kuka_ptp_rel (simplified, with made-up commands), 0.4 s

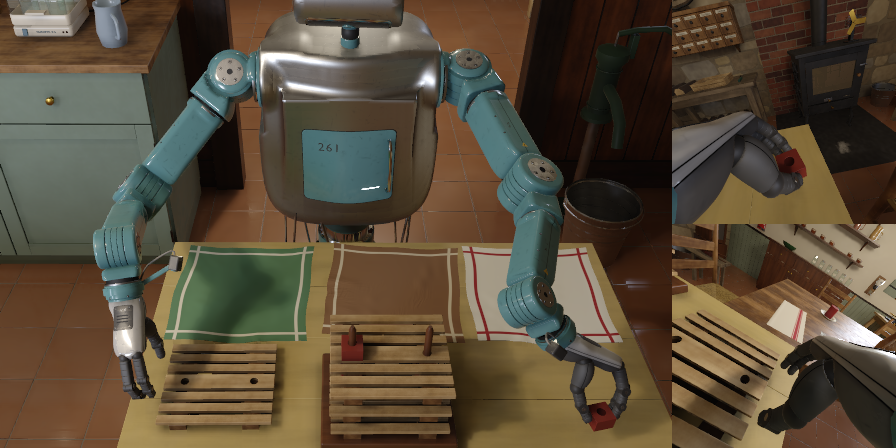R joints 50 38 -19 83 46 -73 19, 637 -337 849, 1 22 -98, 100 -6 0, 68, tips 15 6 124, 21 89 125, 4 89 125. L joints 84 22 -70 42 23 -86 134, 727 396 864, 49 12 -87, 23 -97 -1, 29, tips 15 -23 124, 21 -67 125, 5 -68 125. Torso joints 228. Base. Camera 1398 -28 1779, -78 0 -62, 0 100 0

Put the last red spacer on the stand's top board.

R: GRIP(68.9)
L: PTP_REL {A1 0.29, A2 6.96, A3 2.02, A4 16.14, A5 0.54, A6 -6.03, A7 -3.05}
L: GRIP(14.4)
